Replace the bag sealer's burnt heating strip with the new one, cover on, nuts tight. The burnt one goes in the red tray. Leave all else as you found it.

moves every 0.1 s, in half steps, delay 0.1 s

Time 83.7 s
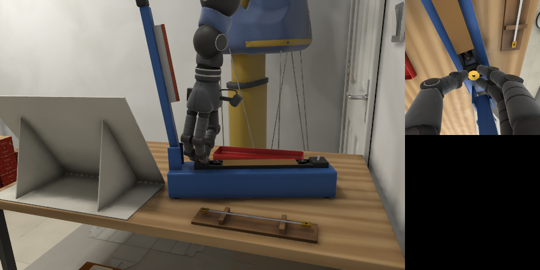C515 R499562436489599505454500411016t500480677i515518678m485519678e482403512

R499496504501460501500t500512495i500492497m500491497
R499496504500436500500i500492497
R499496504499418501500
R497496506500408500500
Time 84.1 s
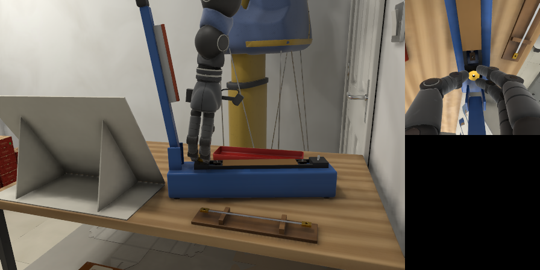C515 R499563436488599502488500401013t500481676i515517677m485517677e482402512

R496496504500406500500
R497496503500408500500e499488504
R497494503500416500500
R497496503500428500500t500508497i500494498m500495498
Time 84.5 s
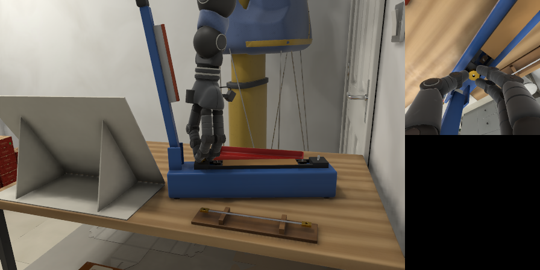C515 R498563436489599493555500416013t500481676i515517677m485517677e482396514

R500496503500452500500t500503499i500498499m500498499
R500494503500476500500t500499500i500501500m500501500
R500496503t500498500i500502500m500502500
Rt500497500i500503500m500503500
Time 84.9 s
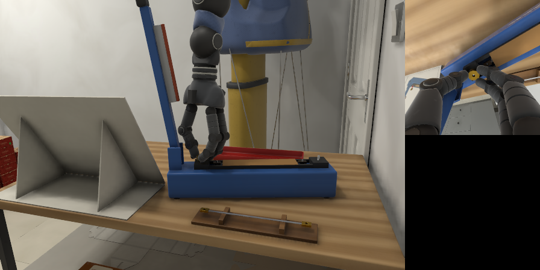C515 R498562436492599490578500437016t500480676i515518677m485518677e482393514

Rm500503500
Ri500502500
hold
R500496503500506500500m500502500
R500496503499536499500t500499500i500501500
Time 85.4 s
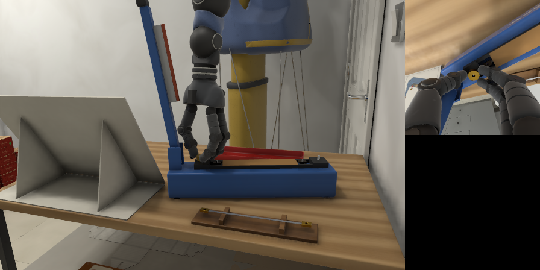C515 R498563436492599490577500437021t500477676i515521677m485521678e482393514

R503496503499568499500i500502500m500502500
R503498503500586500500t500498501i500502501
R501498501500594500500
R503498500500596500500t500499500
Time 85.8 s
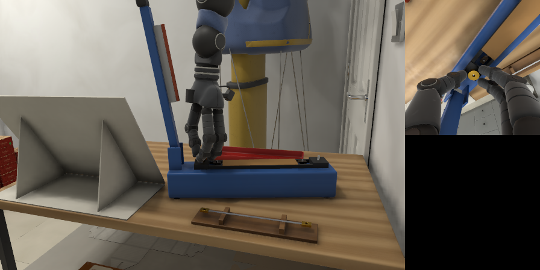C515 R498562436489599494544500410024t500476676i515523677m485523678e482396514

R501496501500594500500t500505499i500496500m500497500
R501496501500584500500t500506500i500495500m500496501
R501496501500570500500t500505500i500495500
R501496501500548500500t500504500i500495500m500496500
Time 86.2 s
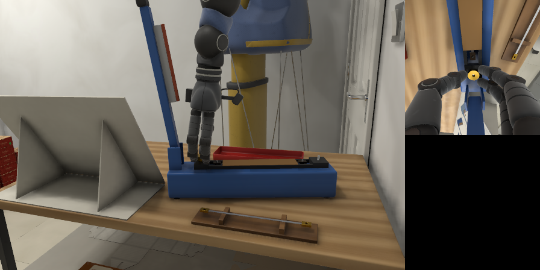C515 R498562436488599503476500403020t500479676i515521678m485521678e482402512

R500498503499524501500t500499500i500501500m500494500
R500498503499504501500i500501500
R499498504500486500500t500504499i500498499m500498499
R499498504500460500500t500509497i500493498m500496498
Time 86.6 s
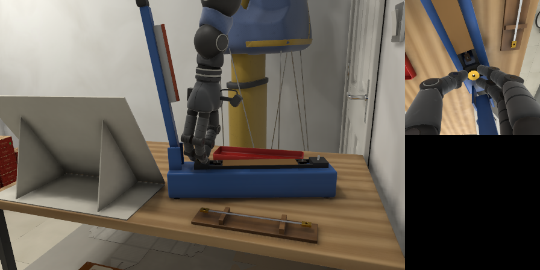C515 R499562436489599505454499411017t500479677i515519678m485518679e482404512

R500496506500436500500t500512496i500491498m500494497
R499496504501418501500t500512495i500491497m500493497
R499496504501410501500t500512495m500492496
R497496503500406500500t500512495i500491497m500491497
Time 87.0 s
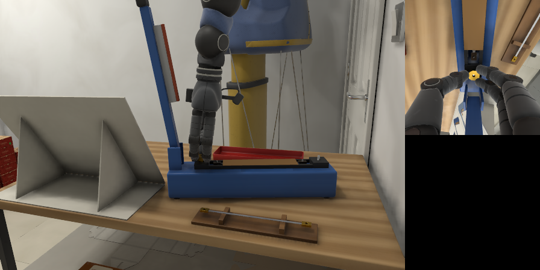C515 R498563436487599500497500400013t500481676i515517678m485517678e482400512

R496496504500408500500i500492497m500492497
R496494504500416500500e500488503
R497496503500428500500t500509497i500494498m500494498
R499496501500452500500t500503499i500498499m500498499
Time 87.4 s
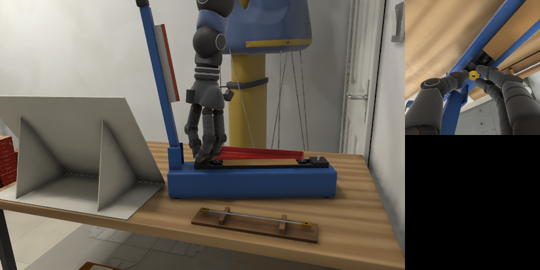C515 R498563436490599492561500420012t500482676i515517677m485516678e482394514

R500496503500476500500t500499500i500501500m500501500
R500496503t500498500i500502500m500502500
R500496503500498500500t500497500i500503500m500503500
Rt500496500i500504500m500504500
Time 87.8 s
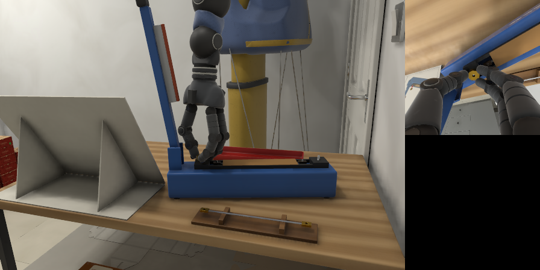C515 R498563436492599490578500437016t500480677i515518678m485518678e482393514

hold
Rm500503500
Ri500502500m500502500
Rm500502500
hold
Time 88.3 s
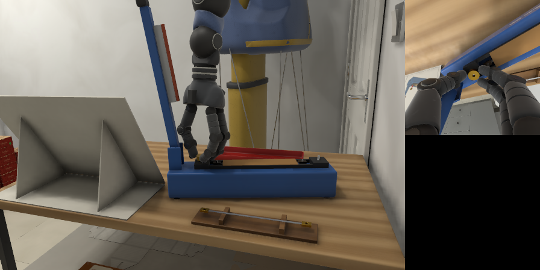C515 R498562436492599490578500437024t500476677i515523678m485523678e482393514

hold
R501496504499534499500
R503496503499570499500
R503496503500586500500
R503498503500590500500
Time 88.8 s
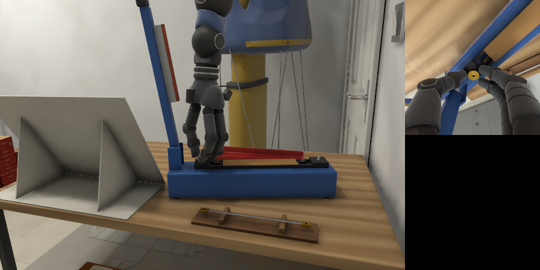C515 R498562436490599493552500415025t500476677i515523678m485523678e482394514

R503498500500592500500
R501498501500590500500t500504500i500497500m500496500
R501496501500582500500t500505500i500496500
R501496501500568500500t500505500m500495500
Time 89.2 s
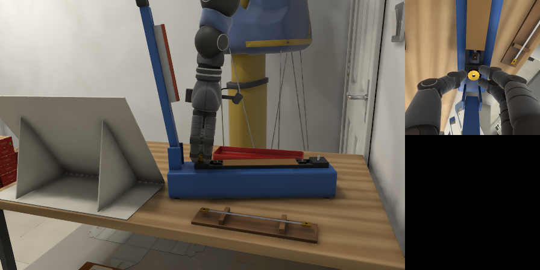C515 R499563436488599501487500401022t500477677i515522677m485522678e482401513

R500496503499546501500t500505500i500496501m500495500
R500496503499522501500t500500499i500496501m500500501
R500496503500504500500t500502499i500501500m500499500
R500498503500488500500t500506497i500497498m500496498
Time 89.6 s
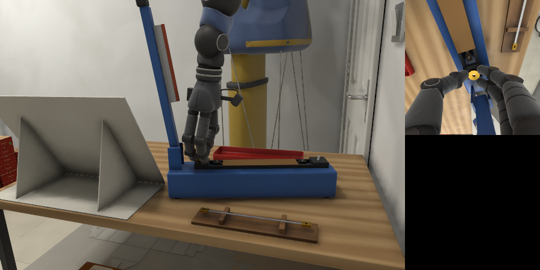C515 R499562436488599505459499409017t500480677i515519679m485519679e482403512

R499498504500462500500t500511496i500494497m500492497
R499496504500438500500t500513495i500491496m500490496
R499496504500420500500i500492497
R497496503500412500500
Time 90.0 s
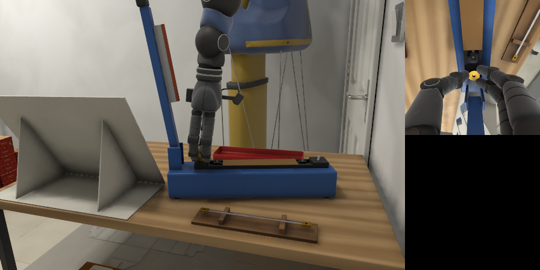C515 R499562436488599501492500400013t500482676i515518677m485518678e482401512

R497496503500410500500m500492497
R497496503500412500500e500490503
R497496503500420500500
R499496501500432500500t500509497i500494498m500494498
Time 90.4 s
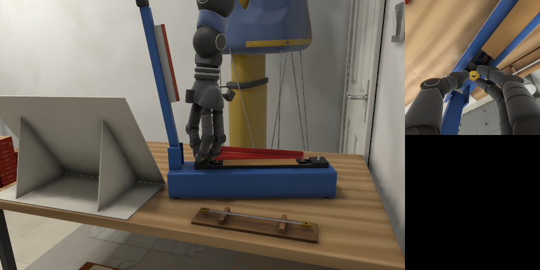C515 R498563436489599494549500413013t500482676i515518677m485517677e482396514

R500496503500454500500t500503499i500498499m500498499
R500496503500476500500t500499500i500501500m500501500
Rt500498500i500502500m500502500
Rt500497500i500503500m500503500
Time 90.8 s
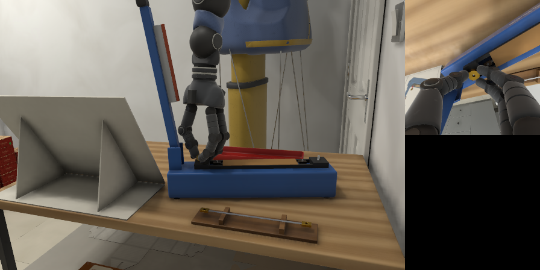C515 R498562436492599491578501437016t500480676i515519677m485518678e482393514

Ri500503500m500503500
Rt500498500m500503500
Ri500501500
R500496503499504499500t500498500i500501500m500502500
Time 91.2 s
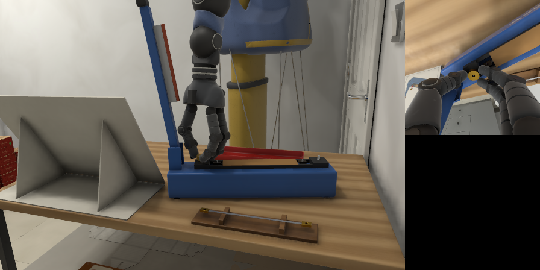C515 R498563436492599491577500437021t500477676i515522677m485521677e482393514

R500496503499534499500
R503496503500566500500
R503498503500584500500t500499500i500501500
R501498501500590500500i500501500
